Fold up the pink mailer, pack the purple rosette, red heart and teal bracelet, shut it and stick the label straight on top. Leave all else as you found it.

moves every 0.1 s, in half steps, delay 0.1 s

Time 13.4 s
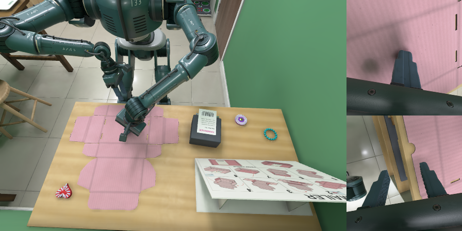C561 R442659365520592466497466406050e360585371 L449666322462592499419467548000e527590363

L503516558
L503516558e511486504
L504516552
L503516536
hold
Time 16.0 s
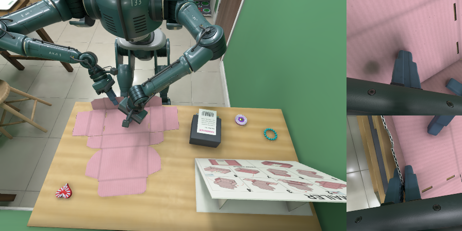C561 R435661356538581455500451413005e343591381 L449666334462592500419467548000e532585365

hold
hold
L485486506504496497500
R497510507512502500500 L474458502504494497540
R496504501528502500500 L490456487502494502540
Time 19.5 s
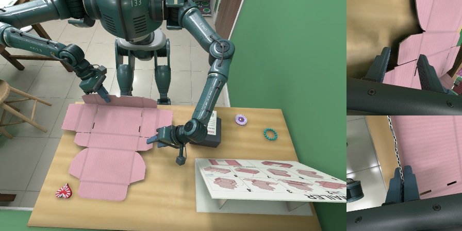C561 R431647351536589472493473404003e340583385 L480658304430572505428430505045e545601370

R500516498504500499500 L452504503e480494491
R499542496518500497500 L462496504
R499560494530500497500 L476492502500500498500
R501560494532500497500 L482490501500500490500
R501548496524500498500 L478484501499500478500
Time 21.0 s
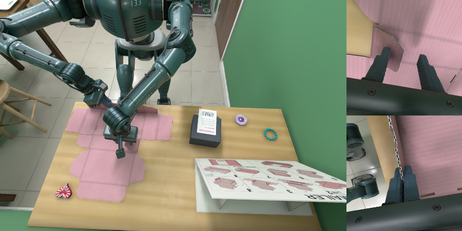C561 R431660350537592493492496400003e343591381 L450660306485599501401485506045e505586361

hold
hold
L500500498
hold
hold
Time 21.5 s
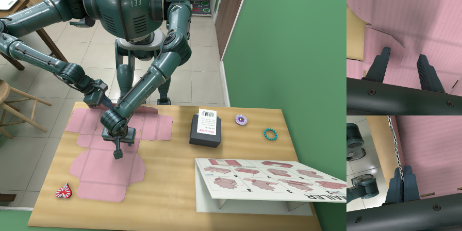C561 R431660350537592493492496400003e343591381 L448664306486599501401486506045e503588361

hold
R498506502488498502500 L514460500501502506500
R499506506474498504500e497492505 L531422503500504510505
R499508506468498505500 L538422523497516509500
R499508506472498502500 L537450545495532505500e575448517
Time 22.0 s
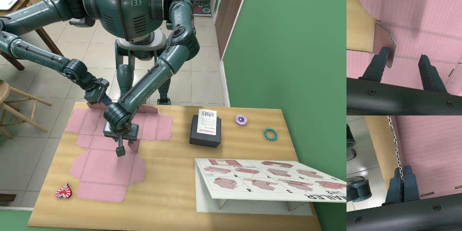C561 R431660350536591481493483402003e342590382 L453653307482598501402482509050e509583361

R499506504484498502500 L538474565490548501500e580456522
L538490579488558500500e579468525
L537498585488562498500e573476527
L538500587488564498500e569480530
L535500586488564498500e563484531
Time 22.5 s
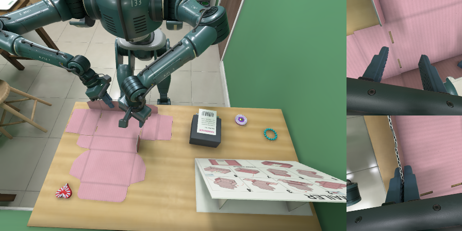C561 R431660351536589472493472404003e341590383 L463648327481598499419485557050e531572367

L537502585487564496500e564490533
L538502587487562496500e560492535
L537500585488562498500e558494538
L537502585488562498500e554498538
L535506582488560498500
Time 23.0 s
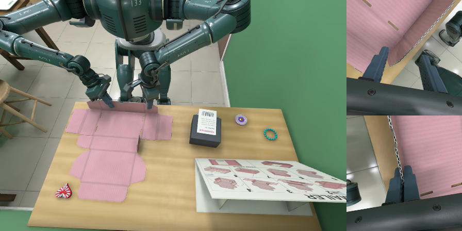C561 R431660351536589472494472404003e341590383 L473648351482598497466497594050e548569377

L527524561482550499500
L520546535474540502500
L510570513466530505500
L501576492465520507500e524564498
L497546468479510507500e512550496
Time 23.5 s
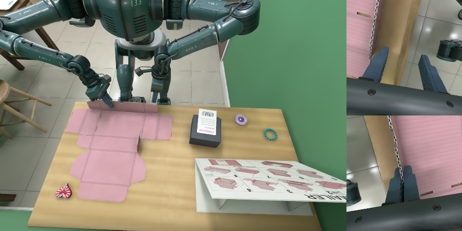C561 R431660351536589472494472404003e341590383 L479659362477595480505521598050e559574384

L496508446492502503500
L489488443
L480486448
L465486455
L452488465
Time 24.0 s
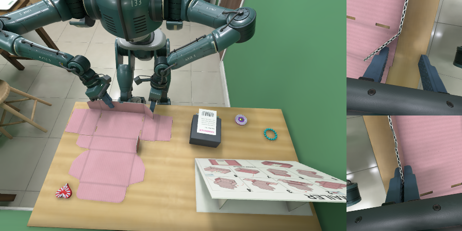C561 R431660351536589472493472404003e341590383 L475661349474593475507527596050e557579381

L443494484
L438500503
L437506524e442500466
L438510532e445496470
L439510521
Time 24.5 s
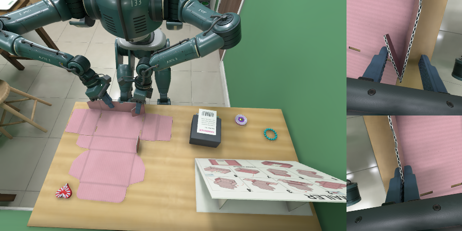C561 R431660351536589472493472404003e341590383 L459661349474593475506527596050e543579371

L436508506
L441506495
L450506489500500500460
L470502490500500500460
L491500497500500500460
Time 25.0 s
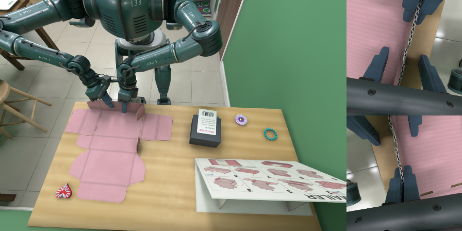C561 R431660351536589472493472404003e341590383 L444663350475593475506527596044e528580364

L502500500500500500460
hold
R500506502
hold
hold
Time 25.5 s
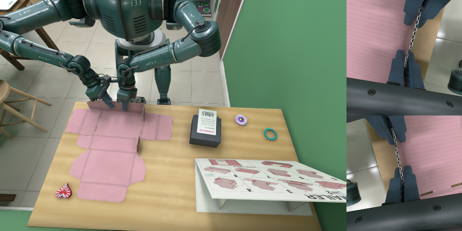C561 R431660351536589472494472404003e341590383 L444662349475593475506528596003e527580364

hold
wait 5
R500506500500502500521
hold
R500504500
L500502500
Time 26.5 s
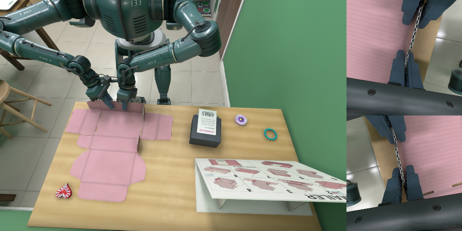C561 R431661351536589471493472404014e341591383 L444662349475593475507528596003e527580364

hold
hold
R472498502501500506516
R422496504502504514500e460478541
R389494505502504516500
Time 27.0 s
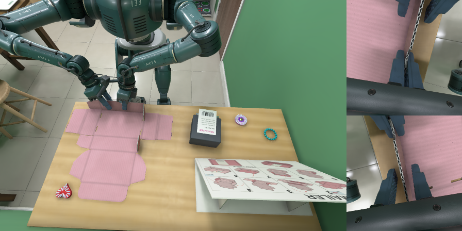C561 R427660351533590472493472404030e340590384 L444662350475593475507528596003e527580364

R387496503501502510500
R416496491501502506500
R459490472
R491488457
R507486450
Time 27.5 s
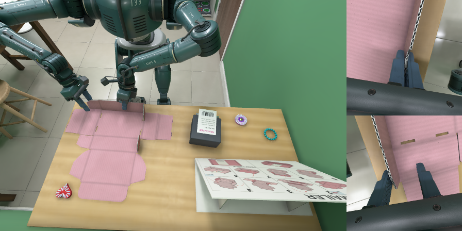C561 R406658348526592472493473404040e328588399 L444662350475593475506528596003e527580364

R519486453
R536488454e536488456
R549492466e541486453
R558496485e544492455
R562502509e539498462
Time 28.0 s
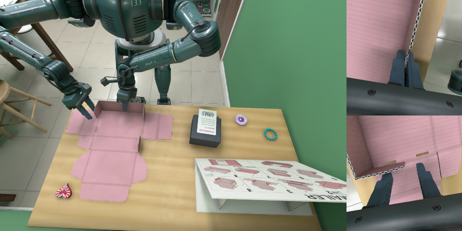C561 R414656337525593472493473404040e336585389 L444662349475593475506528596003e527580364

R562508525e537498466
R549510527
R527508518
R505488507
R490456498
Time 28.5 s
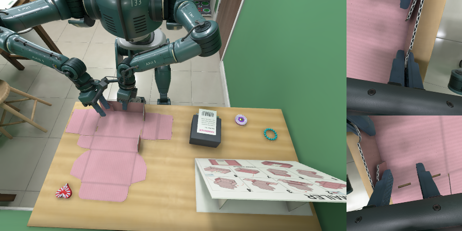C561 R426657342525593472493473404039e344584381 L444662350475593475507528596003e527580364

R480442489505508495505 L500498512
R476452489513520490500 L503494536500504502500
R471472492520534487500 L506486554
R465484495530548481500e475498524 L507484558500504500500
R463492496533554477500 L508480555500504500500
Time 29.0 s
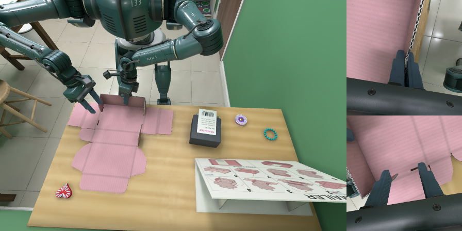C561 R420645340528593478473485405045e339581386 L445660358474593475508528596003e528580365

R467498497533554477500 L508472551500506500500e505474507
R469500499533552477500 L505464548
R469500497531552479500 L505458544502504500500
R469500497531552479500 L503466532
R471498496531550479500 L502484514500502500500
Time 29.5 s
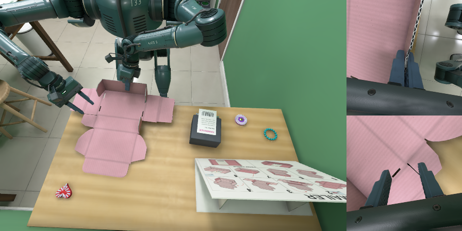C561 R411645339540591490431523432045e333584392 L447651371473593477512527595003e530573367

R467500495533554477500
R465500493537560474500
R465504495537558474500e478510532
R469508495533550475500
R475514496525542478500
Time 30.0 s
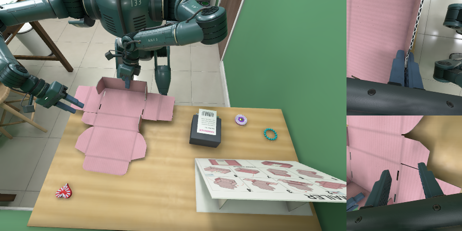C561 R402645337556582494418555487045e327588400 L447651372473593477512527595003e530572367

R481520497518530483500
R488534498510516484500
R494550499504506483500
R496546501500502488500
R498522500
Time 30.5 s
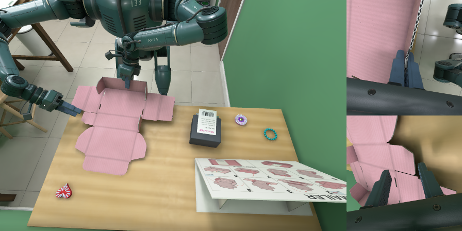C561 R398654337568573492428569510045e324594404 L447650372473593477512527595003e530572367

hold
hold
hold
R506514499500500498500 L500488500
R516526498499500496500 L500478502
R536520495 L500490500
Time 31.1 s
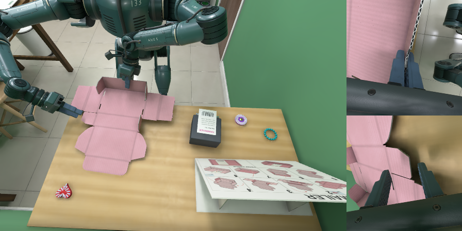C561 R398656337569572491429570510045e324597404 L447650372473593477513527595003e530571367

R550506494e518494469 L500510500502500500500
R542498496 L499536496516500500500
R524492496500498502500 L499556494530500497500
R520488497511490508500 L499560492532500497500e498542488
R520484497521482517500 L499552496526500496500
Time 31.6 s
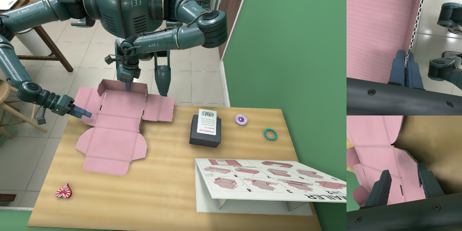C561 R408658335570571491429570510045e327596398 L447655372474596488513516598003e531576366

R530482496529480528500 L500532498516500498500
R540480494532482538500
R547486493533484542500
R549496491535488541500
R549506493534490537500
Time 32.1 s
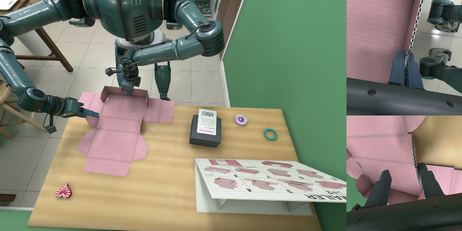C561 R417654334546586522411545512045e346588379 L447662371476597499512503599003e530581365

R549512493533490531500
R540520494534492523500
R534526497531494516500
R524530498520498509500
R514524498
